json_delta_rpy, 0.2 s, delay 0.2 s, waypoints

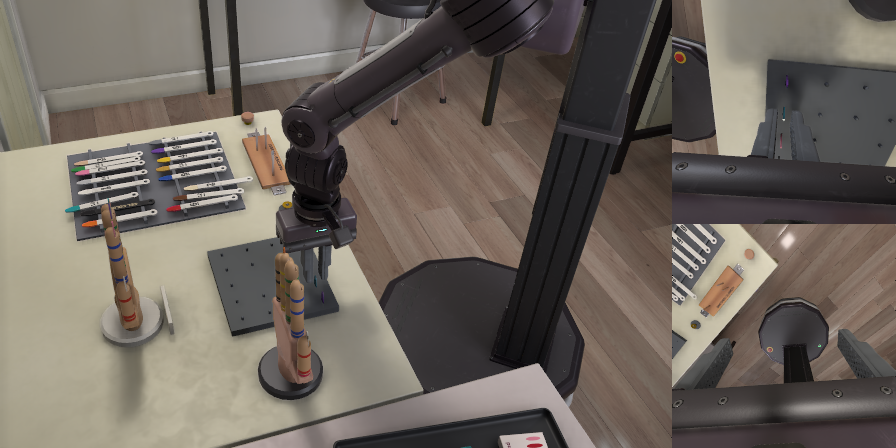R 442 36 1143, 0 0 -100, 0 -100 0, 110. L 226 505 822, 0 0 -100, 75 66 0, 13. Base. Camera -82 1253 1626, 26 -71 -66, -93 -37 3

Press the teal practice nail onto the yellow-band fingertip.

{"right": {"position": {"x": 0.1, "y": -0.1, "z": 0.5}, "rotation": {"roll": 0.1, "pitch": -0.1, "yaw": 0.0}}, "left": {"position": {"x": -0.4, "y": -1.0, "z": -5.4}, "rotation": {"roll": -0.2, "pitch": 0.0, "yaw": -0.3}}, "base": {"forward": -0.5, "left": -0.1, "turn_left": 0.0}}
